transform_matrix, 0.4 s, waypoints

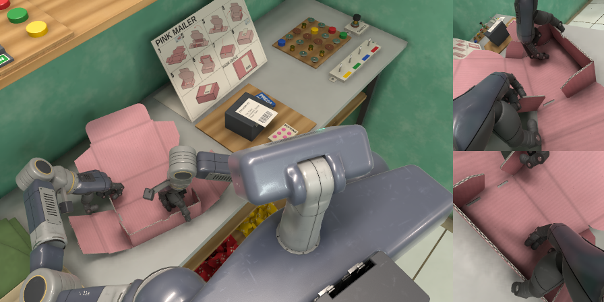R 442 17 30, -37 -4 -93, 92 13 -37, 68, tips 15 2 124, 24 84 125, 6 86 125, -10 40 65, -21 39 58. L 563 174 56, -6 -6 -100, 4 100 -6, 26, tips 16 -19 107, 16 -75 108, 6 -43 73, -10 -40 67, -22 -39 60. Base. Camera -184 289 1117, 52 -36 -78, -58 -81 -1
right matrix: -0.139 0.920 -0.366 0.442 0.990 0.134 -0.041 0.017 0.011 -0.368 -0.930 0.030; gripper: 0.068; thumb: 0.015 0.002 0.124; index: 0.024 0.084 0.125; middle: 0.006 0.086 0.125; ring: -0.010 0.040 0.065; little: -0.021 0.039 0.058
left matrix: -0.997 0.036 -0.061 0.563 0.040 0.998 -0.057 0.174 0.059 -0.059 -0.997 0.056; gripper: 0.026; thumb: 0.016 -0.019 0.107; index: 0.016 -0.075 0.108; middle: 0.006 -0.043 0.073; ring: -0.010 -0.040 0.067; little: -0.022 -0.039 0.060
base: 0.000 0.000 0.000

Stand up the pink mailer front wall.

right matrix: -0.141 0.905 -0.401 0.437 0.990 0.128 -0.058 0.014 -0.002 -0.405 -0.914 0.018; thumb: 0.015 0.004 0.124; index: 0.023 0.087 0.126; middle: 0.006 0.087 0.126
left matrix: -0.994 0.080 -0.071 0.536 0.084 0.995 -0.049 0.177 0.067 -0.055 -0.996 0.049; thumb: 0.016 -0.018 0.106; middle: 0.006 -0.043 0.075; little: -0.021 -0.039 0.059
